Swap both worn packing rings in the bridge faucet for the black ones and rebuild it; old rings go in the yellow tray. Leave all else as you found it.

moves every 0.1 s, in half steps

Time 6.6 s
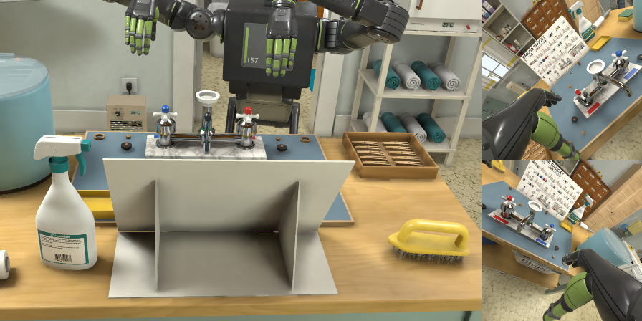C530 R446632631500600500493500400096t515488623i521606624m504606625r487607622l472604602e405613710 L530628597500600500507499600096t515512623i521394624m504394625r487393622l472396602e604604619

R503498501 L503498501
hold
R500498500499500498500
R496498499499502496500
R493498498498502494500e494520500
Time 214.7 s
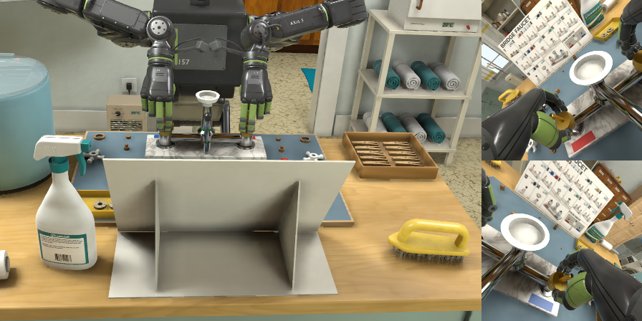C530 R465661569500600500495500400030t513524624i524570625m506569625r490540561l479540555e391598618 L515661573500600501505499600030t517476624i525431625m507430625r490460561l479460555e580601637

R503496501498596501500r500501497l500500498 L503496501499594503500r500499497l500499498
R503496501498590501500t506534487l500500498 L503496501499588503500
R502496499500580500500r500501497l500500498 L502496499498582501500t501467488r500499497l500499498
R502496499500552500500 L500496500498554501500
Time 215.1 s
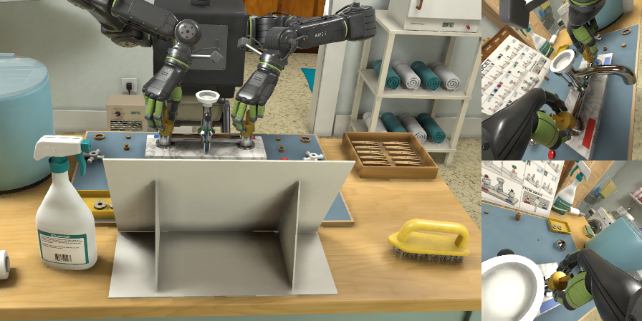C530 R465661569500600499438500421030t513524624i524570625m506569625r490541558l479540552e409593615 L516661573500600500562500578030t517476624i525431625m507430625r490459558l478459553e590611640

R502496499500522500500
Rt508533488r500501499l500501499 Lr500499499l500499499
hold
Rt506527492i498488497m500488496 Lt500473491i498513497m499514495l500500499
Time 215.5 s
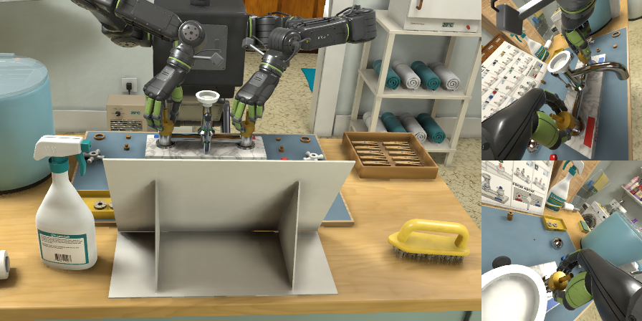C530 R465661569500600499435499424030t513524624i524570625m506569625r490542557l478541551e411593614 L516661573500600500565500576030t517476624i525431625m507430625r490458557l478458551e590613640

R502496499500504500500t502511498i499495499m500495499 L502496499500506500500t500489498i499505499m500505499l500501500e501498502
R502496499500506500500t499499500i500501500m500501500r500499500l500499501 L500496500500508500500t500501500i500499500m500499500r500501500l500501501e500498500
R502496499500478500500t499497500i500503500m500503500 L500496500500478500500t500503500i500497500m500497500e495482504
R503498501500440500500t500497500i500504500m500504500e449500511 L501498502500440500500t499503500i500496500m500496500
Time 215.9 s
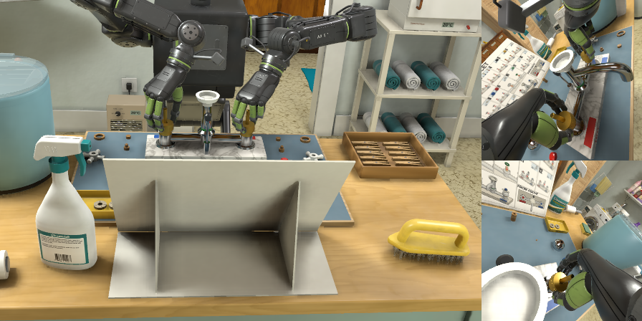C530 R465661569500600499443499418036t512521624i523572625m506572625r490541557l478541552e411593614 L516661573500600500557500582036t517479624i525428625m507428625r490459557l478459552e590611640

R499498504500418500500 L499498504500418500500
R496496506500410500500i500499500 L497498503500410500500m500499500
R497498503500404500500t501498500i500499500r500500503l501500502 L496498501500406500500t500502500r500500501
R498500501500402500500t502499500r500499504l500500503 L496498501500402500500t499501500i499501500r500501502l500500502e428452468
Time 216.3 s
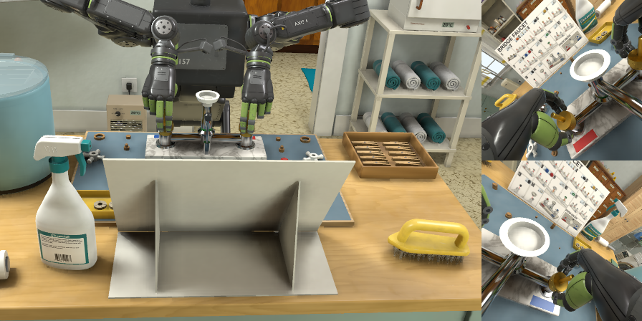C530 R465660569500600499507500400039t513519624i523573625m506574625r490540558l478540553e393597617 L516661573499600500493500600040t516481624i525426625m507426625r490459557l478459552e582601638

R498500501500400500500t502500500i500501500l500499503 L499500503502400499500i499500500r500501506l501502505
R499498503500404500500r500500505e439546513 L499500503502404499500m499500500r500500504
R499498503500410500500t501501500r500500504l500500502 L499498503502410499500t499499500r500500503l500500503
R500498500499424498500l501500502 L501498502501422497500r500500502l500500502e427484472
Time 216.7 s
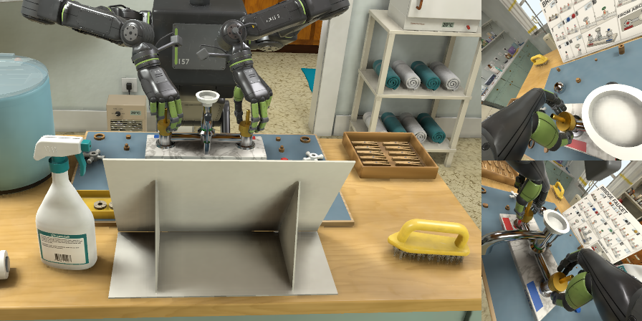C530 R465661570499600499569500427039t514519624i523573625m506574625r490540564l478540556e380606620 L516660573499600500432500573040t515481624i524427625m506426625r490460562l478460557e566594631

R500498500501458497500r500500502e484536495 L501500504501456497500r500500502
Rr500500502l501500502 L501498504500486500500r500500502
R501498504500498500500 Lr500500502l501500501
R503498503m501500500l500500502 Lr500500502
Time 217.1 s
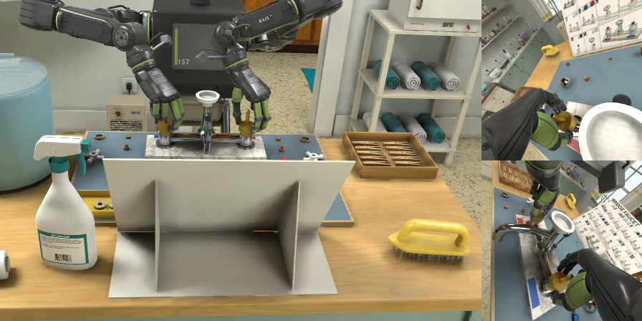C530 R465661569500600500577500436039t515520624i523574625m506574625r490540566l479540558e378611619 L516660573500600500423500564039t515480624i524427625m506426625r490460565l479460558e560593629

hold
Rl500499501 Ll500500501
Rt500503500i500499500m500497500 Lt500498500i500502500m500503500
R501498502500496500500t500505500i500496500m500495500 L501500502500494500500t500495500i500504500m500505500
R501498504500490500500m500495500 L501498502500488500500i500504500m500505500
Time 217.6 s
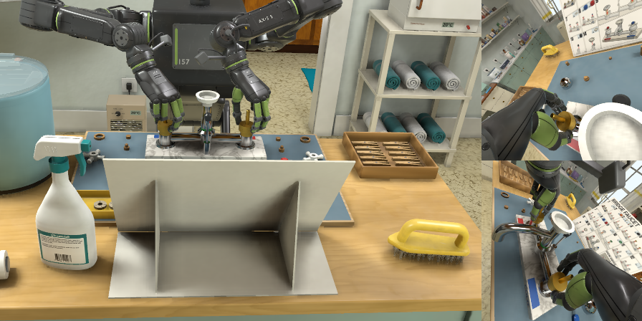C530 R465661569500600500578500437036t515521625i523572625m507572625r490540566l479539560e378611619 L516661573500600500422500563036t515479624i524428625m506428625r490460566l479460559e560593628

R501498502500488500500t501500500i500496500m500498500 L501498502500488500500t500501500i500505500m500505500
R501498502501490502500t500503499i500501500 L501500502500492500500t501497500i500501500m500502500
R501498502501518502500t501517496i499494499m499492497r500501498l500500499 L501500502500518500500t502483496i499507498m500507497r500500499l500500499
R501498502500556500500t502530491i499488497m499486495r500500497l501500497 L501498502500556500500t504469491i498512497m500512495r500500497l500500497
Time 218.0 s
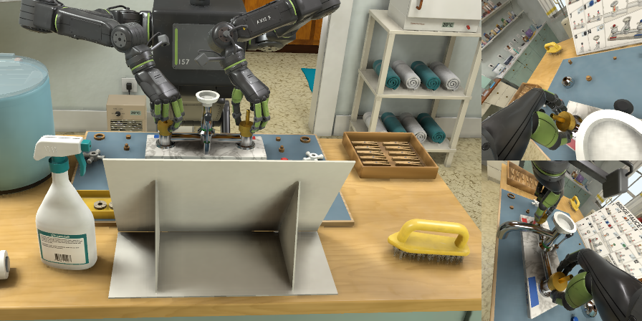C530 R465661569500600500578501437034t515522624i524571625m506571626r490540566l479539559e378611619 L516661573500600500422500563033t515478625i524430625m506431626r490460566l479460559e560593628

R501498504498578501500t503536487i498483495m499482493 L501496504500578500500t504464486i498517495m500516493l501500497e567510528
R503498501498588501500r500500497l501501497 L501496502498586501500t504465487r500500497
R503496501499592498500i498483495m500481492r500500497l501501497 L501496502498592501500i498519494m499517493r500500497l501499498
R502496499499596498500r500500497 L501496502500596500500l500500498e580536536
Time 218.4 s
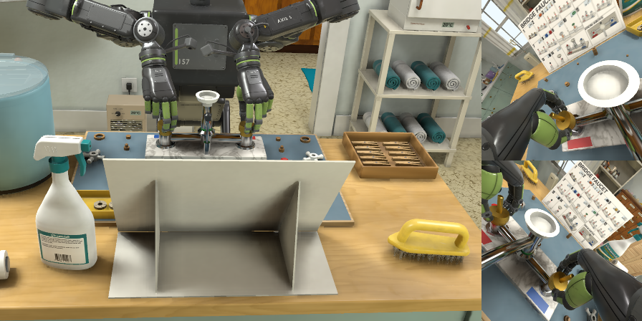C530 R465661570500600500527500404031t515524624i524570625m506570625r490540562l479540556e386601619 L516661573500600500473500596031t515476624i524430625m506431625r490460562l479460556e576598635

R502498499500598500500r500500497l500500498 L500496500500596500500t503466487r500500497l500500498
R501496502500596500500m499482493r500500497l500500498e593462483 L499496503498596501500t503467488i497518495r500500497l500500498
R501496502500592500500 L499496503498590501500
R500498500500586500500t505533488i498485496r500501498l500501498 L499496503498586501500t503468488i497517495m500515494r500499498l500499498
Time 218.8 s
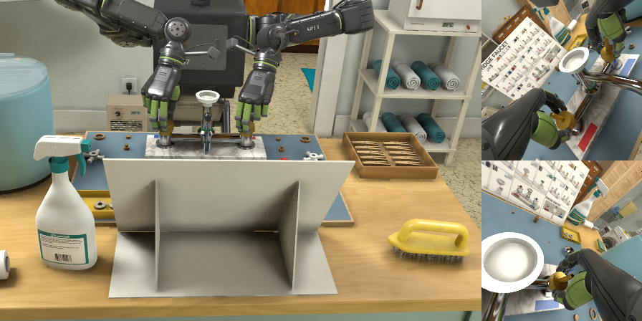C530 R465661569500600500459500409031t513524624i524569625m507570625r491540559l479540553e403594615 L516661573500600500541500591030t515476624i524430625m505431625r491460559l479460554e588607640

R501498502500562500500 L498496501498564501500t503469489l500499498
R501496502500530500500 L498496501498530501500r499499498
Rt506532489i497486496m498482493r499501499l500501499 Lr499499499
R499498503t507531489i497487496m498483493 Lt501469489l500499499
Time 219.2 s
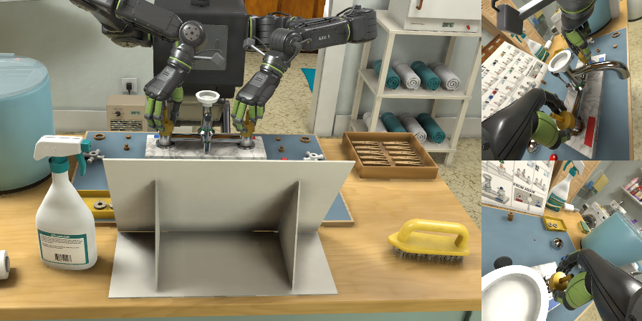C530 R465661569500600499435499424031t513524624i524569625m507570625r490541557l479541552e411593614 L516661573499600500565501576030t516476624i523430625m505432625r490459557l478459552e590613640

Rt506529491m499484494 Lt501471490i499516496m501514495
R499498503502504499500t502514497i500494499m500492498 L499496503500504500500t500485497i499508499m501507498
R499498503500510500500t499500500i501500500m501500500r501500501l500499500 L499496503500510500500t500501500i499500500m499500500l500501500
R501498502500490500500t499498500i501502500m501503500 L499496503500490500500t500502500i499498500m499498500
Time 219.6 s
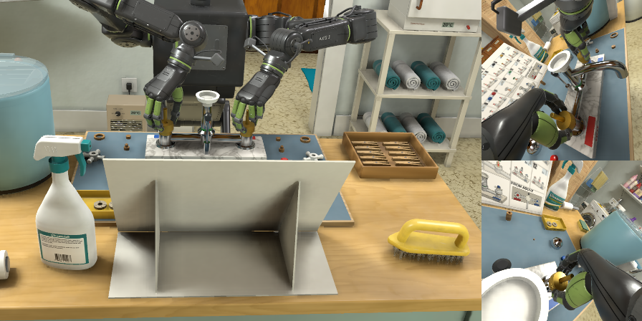C530 R465661569500600500432499426033t514523624i524570625m506571626r490541557l478541551e412593613 L516661573499600500568501574032t516477625i523429626m505431626r490459557l478458551e591613640

R501498502500454500500t499496500i500504500m501504500 L499498503502456499500t500504500i500496500m499496500
R497498503500432500500m501504500 L497498503501432497500i500496500
R495498504500426500500i500502500m500502500e431510515 L495498504499424498500
R496498501500444500500t501498500m499500500r499499502l501500502 L496498501498442501500t500502500i500501500m501499500r500500502l501500501
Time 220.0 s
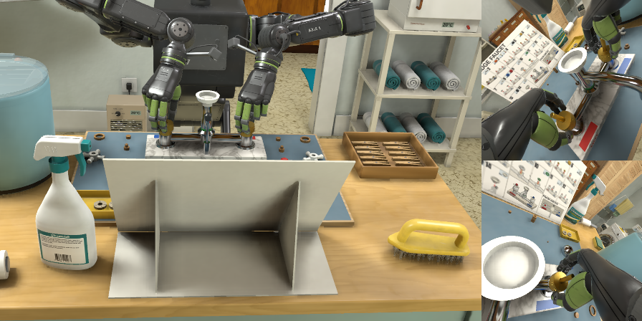C530 R465661569499600500469500405040t513519624i524573625m507575626r491541558l478541551e401595615 L516661573500600500531500595040t515481625i523425626m504427626r490459557l478459551e587606640

R498498501500474500500t501500500l501499505 L500498500t500501500l501501505
R503498501t502500500r499499506 L503498501500494500500t500499500r500501506
Rt501501500m500499500l500499503 Lt500499500m501500500r500501504l500501503
Rr500500504l500500502 Ll500500502
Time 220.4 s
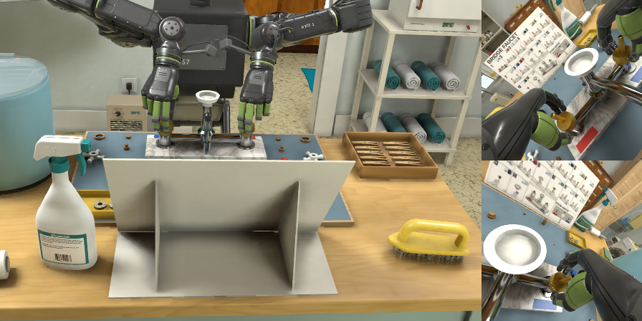C530 R465661569499600500481500402040t514519624i524573625m506575626r490540563l479539556e398596616 L516661573500600499520501598039t515481625i523427626m506427626r490459562l478460556e586605639

Rr500500502l500500502 Lr500500502l500500502
Ri499500500r500500502 L497498503r500500502
R496496501r500500502l500500502 L497498503r500500502l500500502
L497498503r500500502
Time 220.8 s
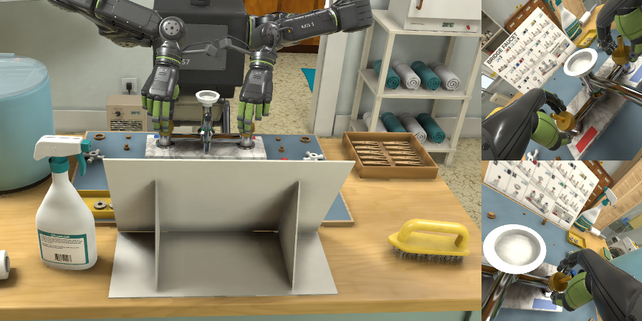C530 R465661569499600500480500402039t514519624i524573625m506574626r490540565l479539558e398596616 L516661573500600500520501598039t515481625i523427626m506427626r490460564l478460558e585605639

R497498503 Lr500500502
hold
Ll501501501
R501498502499498498500t500505500i500496500m500494500 L499498503500498500500t500495500i500506500m500506500
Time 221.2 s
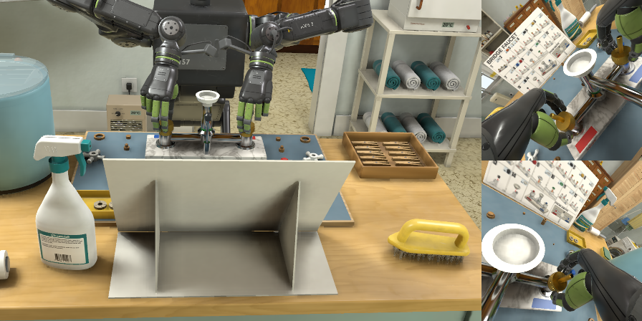C530 R465661569499600500480500402039t515519624i523573625m506574626r490540566l478539559e397596616 L516661573500600500520501598039t515481625i523427626m506427626r490460566l478460559e585605639

R501498502499494498500 L499498503500494500500
R499498503500490500500t500505500i500496500m500494499 L499498503500490500500t500495500i500503500m500501500
R499498503500490500500t501507498 L499500504500490500500t500493499i500505499m500504498
R499498503500498500500t502521495i499491498m500490496r500500497l501500498 L499500504500500500500t502479495i499511497m500511496r500500498l500499498
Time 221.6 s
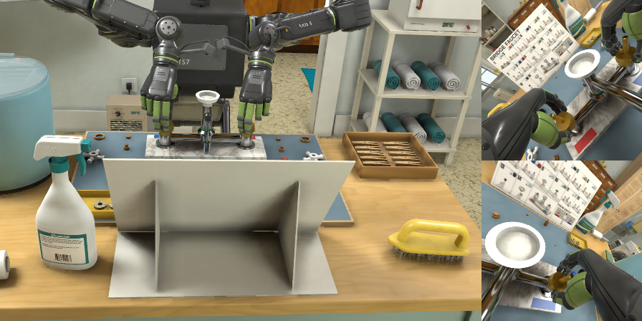C530 R465660569500600500485500401034t515521625i524571625m506571626r490540566l478539559e396596617 L515661573499600500515501599035t515478625i524429626m506428626r490460566l479461560e585604639

R499498503500530500500t503533489i498485496m499484494 L499498503502532499500t504468489i498518495m499518493r500500497l501500497
R501498502500564500500t503535487i498483495m499482493r500500497l501500497 L499498503502562499500t504466487i497520494m499519493e527526512
R501498502500578500500t502535487i498482495m499481493r500500497 L501498502500578500500t504466487m500520493r500500497l501500497
R498498501500574500500r500500497l500500498 L501496502498574501500i497520494r500500497
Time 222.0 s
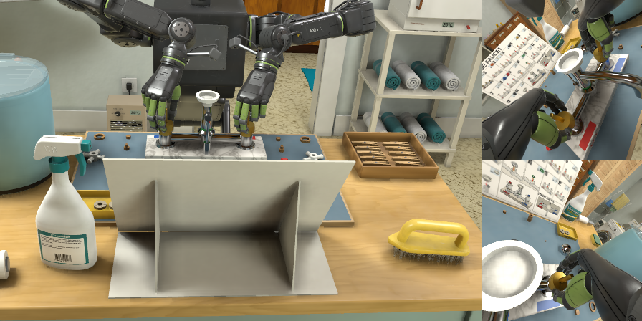C530 R465661569500600500457500410031t515524624i524570625m505570626r490540563l479539557e406594614 L516661574500600501543499590030t516475624i524430626m505429625r490460563l479461557e589609640

R498498501500544500500t504534487r500500497l500500498 L498496501498544501500i498520494l500500498
Rt506534487i497484495r500500497l500501498 Lt500467487m500518493r500500497l500500498
R497498503500502500500t508533488i497485496m500482493l500501498 Lt497468488i498519494m500517493l500500498
Rt508531489i497486496r500501497l500501498 Lt496469489i498517495m500516494r500499497l500499498
